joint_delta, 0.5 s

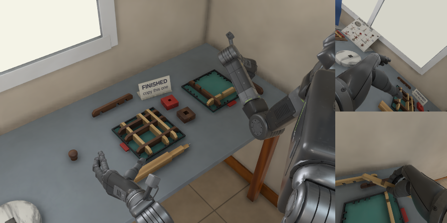R joints 21 8 41 93 -53 -97 107, 300 -627 113, 22 -44 -87, -90 -44 -1, 7, tips 15 37 125, 21 59 124, 4 59 124, -10 40 66, -21 39 60. L joints 6 25 -10 117 -132 34 -121, 491 120 278, 35 -91 -22, -93 -33 -13, 96, tips 15 12 123, 21 -106 124, 4 -106 125, -13 -107 122, -28 -104 102. Torso joints 367. Base. Camera 151 652 1057, 26 -67 -69, -93 -38 2

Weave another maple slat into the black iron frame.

R339567470610804624295493t499515495i500493498m501494497r500500500l500500500 L500500500499500499500500 B500500500
